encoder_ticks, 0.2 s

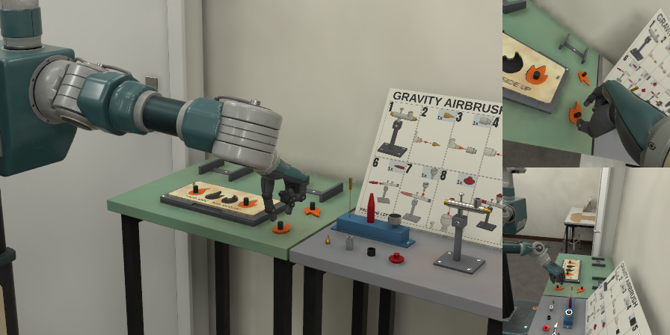R joints 56 87 -77 128 38 -52 66, 446 -309 45, 4 0 -100, 99 -10 4, 18, tips 15 24 124, 15 70 126, 6 43 74, -10 40 66, -21 39 60. Torso joints 705. Base. Camera -880 -1312 683, 74 60 -31, 63 -78 0
2682,3037,1169,3503,2478,1454,2803,18,15,24,124,15,70,126,6,43,74,-10,40,66,-21,39,60,705,0,0,2048

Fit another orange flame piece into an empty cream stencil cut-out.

2662,3026,1158,3492,2442,1468,2826,17,15,23,124,15,69,125,6,43,74,-10,41,65,-21,39,59,705,0,0,2048
